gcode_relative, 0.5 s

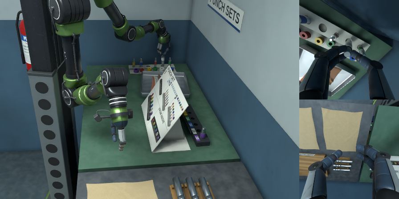R 307 -477 1098, 0 0 -100, -37 93 0, 34, tips 0 -26 146, 12 25 147, -12 25 147. L 424 750 936, 0 0 -100, 80 60 0, 6, tips 0 11 145, 12 -13 146, -12 -13 147. Base. Camera 453 -1310 1798, -5 85 -52, 100 8 4

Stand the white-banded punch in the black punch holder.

T1 G91 G1 X0.0 Y0.0 Z0.0 A0.0 B0.0 C0.0 S34.3
T2 G91 G1 X1.1 Y-2.7 Z3.9 A0.0 B0.0 C-0.5 S0.0
